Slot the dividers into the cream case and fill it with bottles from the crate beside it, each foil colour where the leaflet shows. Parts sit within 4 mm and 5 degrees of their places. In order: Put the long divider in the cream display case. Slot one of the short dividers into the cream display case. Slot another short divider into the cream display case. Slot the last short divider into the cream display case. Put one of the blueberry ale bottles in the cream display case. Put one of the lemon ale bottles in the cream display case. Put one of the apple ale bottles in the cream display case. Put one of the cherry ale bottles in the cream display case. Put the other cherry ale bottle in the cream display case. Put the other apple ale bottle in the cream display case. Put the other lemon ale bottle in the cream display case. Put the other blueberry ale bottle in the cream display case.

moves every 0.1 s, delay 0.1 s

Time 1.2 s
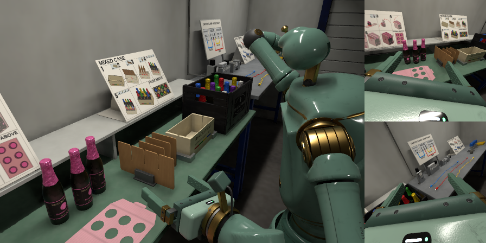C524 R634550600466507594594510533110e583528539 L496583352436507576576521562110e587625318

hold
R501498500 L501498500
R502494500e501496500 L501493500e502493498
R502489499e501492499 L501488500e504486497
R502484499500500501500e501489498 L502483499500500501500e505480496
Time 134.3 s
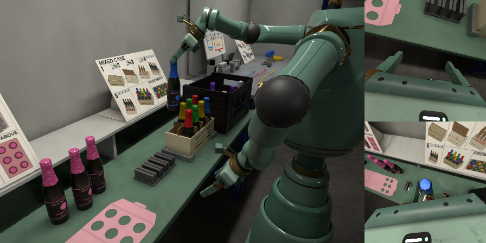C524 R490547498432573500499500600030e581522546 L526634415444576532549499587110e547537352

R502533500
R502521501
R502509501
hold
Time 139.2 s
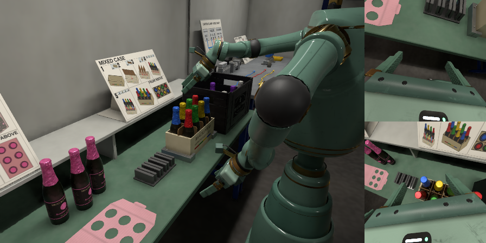C524 R505573503431572499499500600110e590540559 L526634415444576532549499587110e547537352

R526484510
R518489508
R510493505
hold
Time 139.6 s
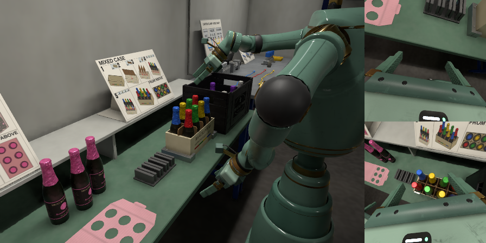C524 R516565508431572499499500600110e595536567 L526634415444576532549499587110e547537352

hold
hold
hold
hold
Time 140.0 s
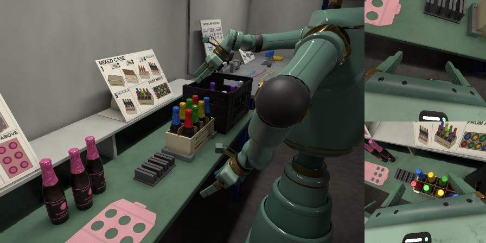C524 R517565508431573499499500600110e595536568 L526634415444576532549499587110e547537352

hold
hold
hold
hold
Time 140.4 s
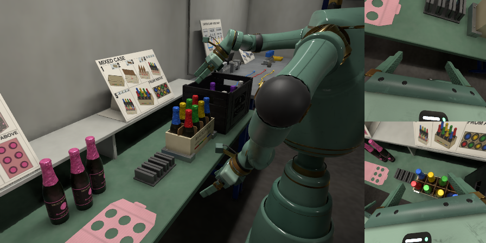C524 R517565508431573499499500600110e595536568 L526634415444576532549499587110e547537352

hold
hold
hold
hold
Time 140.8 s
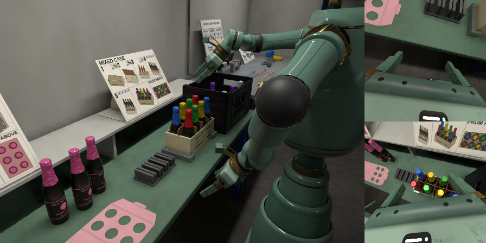C524 R517565508431573499499500600110e595536568 L526634415444576532549499587110e547537352

done
